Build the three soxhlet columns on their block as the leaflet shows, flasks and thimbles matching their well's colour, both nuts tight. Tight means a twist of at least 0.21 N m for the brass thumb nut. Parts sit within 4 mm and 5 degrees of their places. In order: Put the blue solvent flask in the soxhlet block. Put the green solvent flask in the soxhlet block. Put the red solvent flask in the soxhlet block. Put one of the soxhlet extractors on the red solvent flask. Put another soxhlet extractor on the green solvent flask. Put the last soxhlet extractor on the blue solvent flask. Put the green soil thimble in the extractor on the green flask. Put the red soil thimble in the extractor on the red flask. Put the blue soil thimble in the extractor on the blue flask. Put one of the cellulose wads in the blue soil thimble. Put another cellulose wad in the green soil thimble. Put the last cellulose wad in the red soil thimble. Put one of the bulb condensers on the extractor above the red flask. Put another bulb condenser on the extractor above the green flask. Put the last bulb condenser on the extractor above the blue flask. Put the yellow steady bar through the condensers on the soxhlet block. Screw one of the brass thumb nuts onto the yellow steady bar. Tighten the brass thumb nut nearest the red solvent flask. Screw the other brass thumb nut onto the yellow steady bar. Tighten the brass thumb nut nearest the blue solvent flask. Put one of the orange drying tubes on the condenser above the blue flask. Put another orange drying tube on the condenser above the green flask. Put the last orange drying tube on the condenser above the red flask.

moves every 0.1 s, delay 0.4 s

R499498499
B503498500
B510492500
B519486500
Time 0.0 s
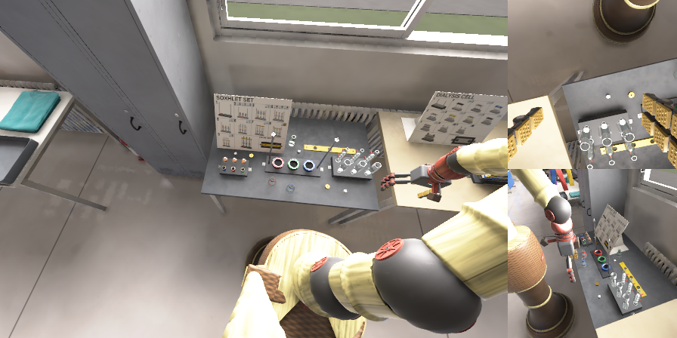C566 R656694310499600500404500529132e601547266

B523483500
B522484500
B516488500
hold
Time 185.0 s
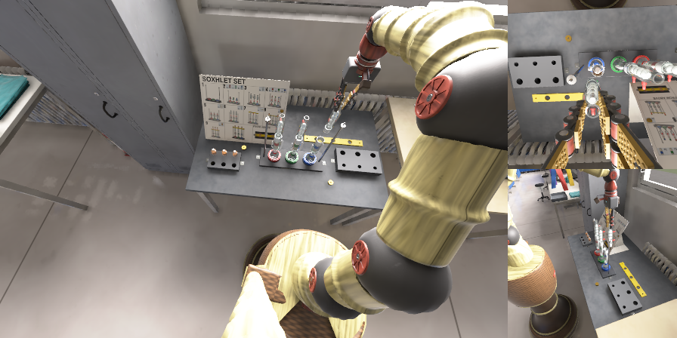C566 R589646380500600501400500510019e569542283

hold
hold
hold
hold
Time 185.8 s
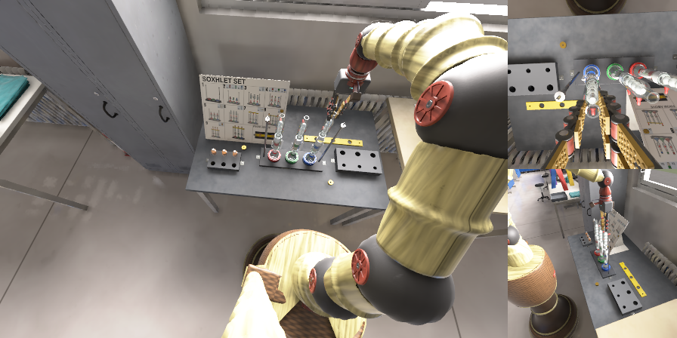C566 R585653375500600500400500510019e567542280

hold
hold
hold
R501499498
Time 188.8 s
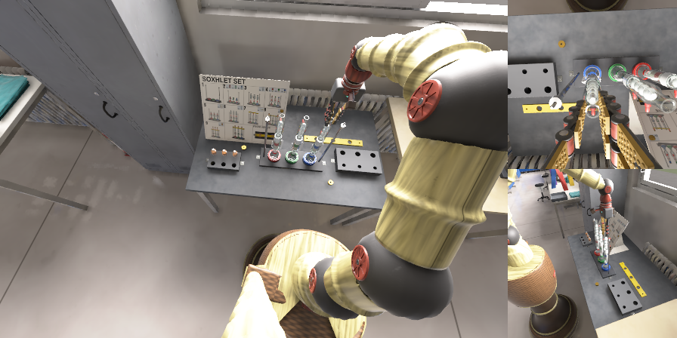C566 R586662375500600499400500510019e568544283

hold
R501499498
hold
hold
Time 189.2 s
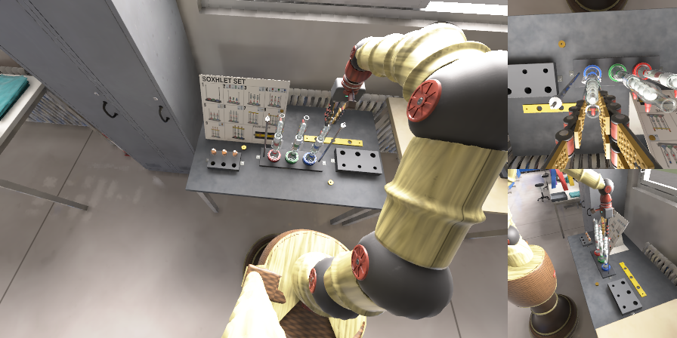C566 R586662376500600499400500510020e568544284

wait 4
R500498498
hold
hold
R501498498
hold
R501496498
R501486499
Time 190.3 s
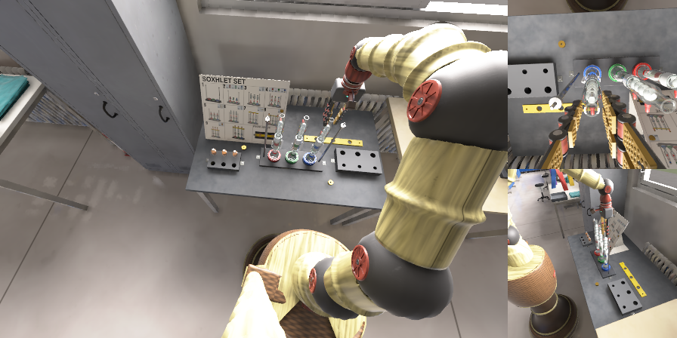C566 R586662375500600499400500510030e568544284

R503475500501499500500
R511472506501497500500
R520476514500493500540
R530488524499487500500
R538501530499481500500
R537517529500478500500
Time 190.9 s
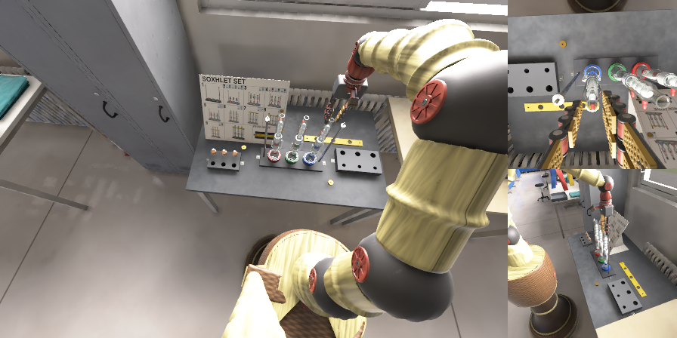C566 R586657375500600500400500509030e568543281

R531530524501477500500
R523540517501477500500
R519545513501477499500
R516549511501477499500
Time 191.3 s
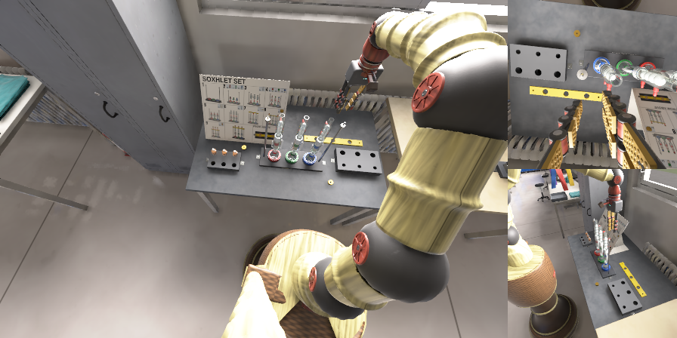C566 R598652386500600499400500491031e573547290

R515550511501477500500
R514552510501477500500
R514551510502477499500
R514551510502477499500
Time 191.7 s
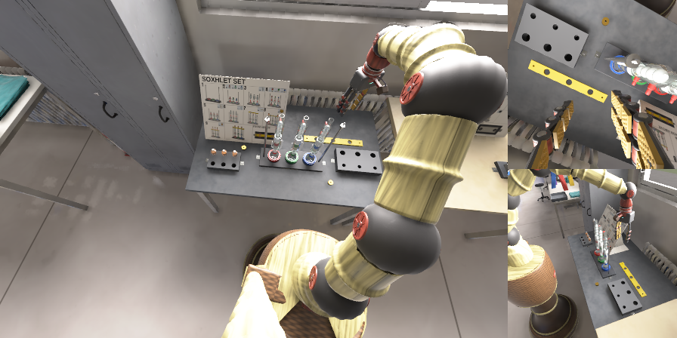C566 R608668394499600499409499458061e580558301

R514550510501477500500
R514551510501477500500
R514551510501477499500
R514551510501477499500
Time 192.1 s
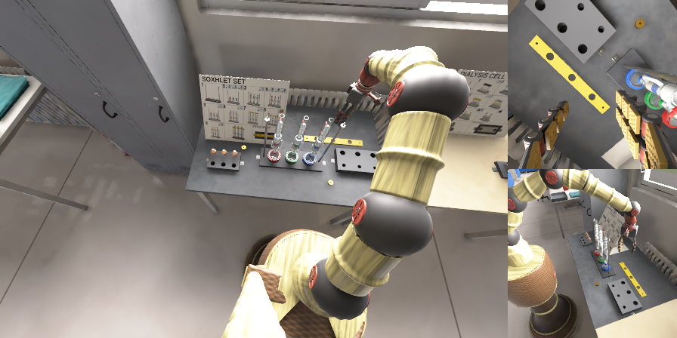C566 R614690399499600499429499430070e585571311

R513550510502477500500
R512548509502479500500
R510544507501482499500
R506536504501489499500
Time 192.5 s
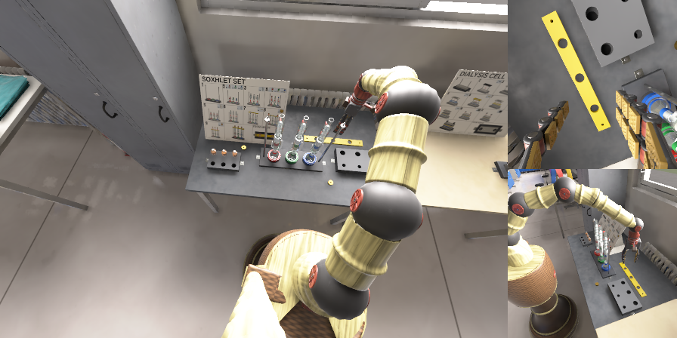C566 R620712404499600499457498410070e590587320

R502527501
R501514500
R500504498501500500500
hold
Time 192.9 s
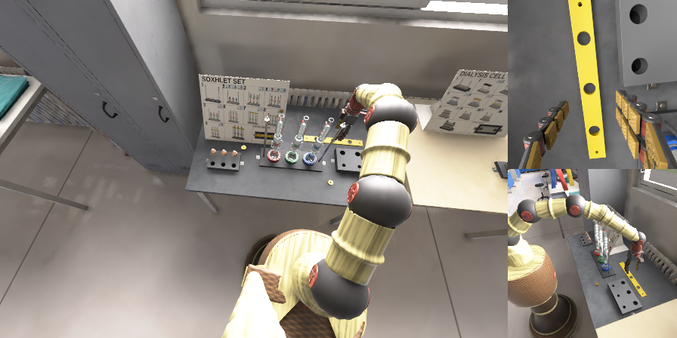C566 R626733408499600499486499401070e595605326

hold
R500499499
hold
hold
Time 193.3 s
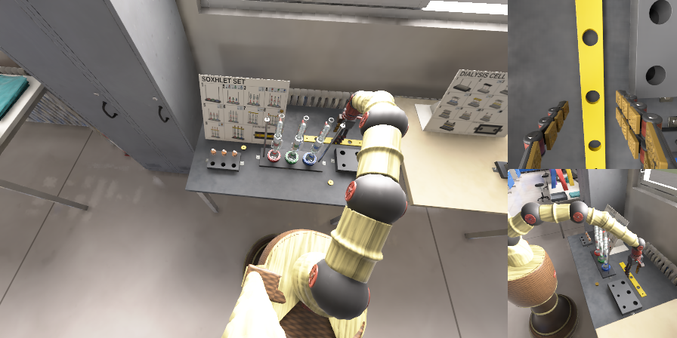C566 R626741409499600500490499401070e596611328

R499499500
hold
hold
hold
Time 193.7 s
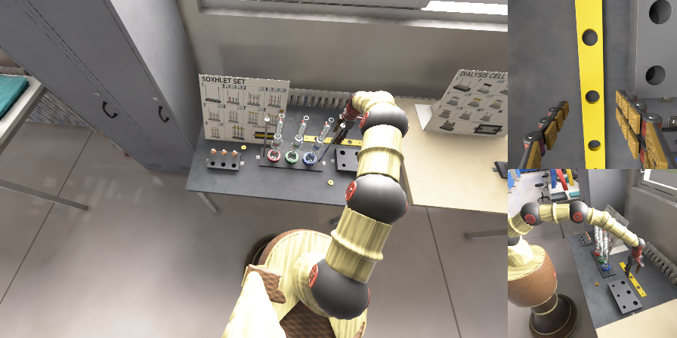C566 R626741409499600500490500401070e596611328

R501509498500500500486
R501519498
R500523498
R500516500
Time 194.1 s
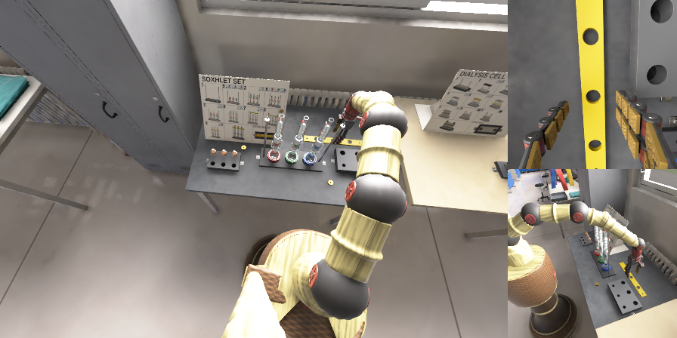C566 R626742409499600500490500401070e595611328

R500507499
R500500498
hold
R500498498500500500476
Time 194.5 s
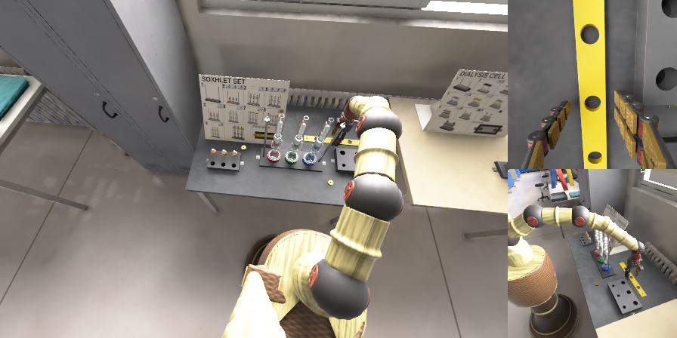C566 R626750409499600499490499401061e596617329

R500499499
hold
hold
hold
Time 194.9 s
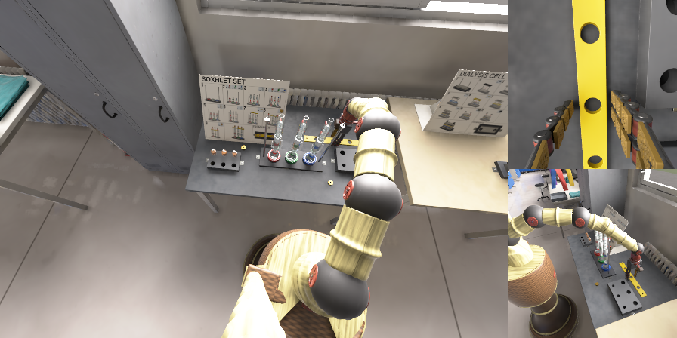C566 R626751409499600500490500401056e596618329

hold
hold
hold
hold
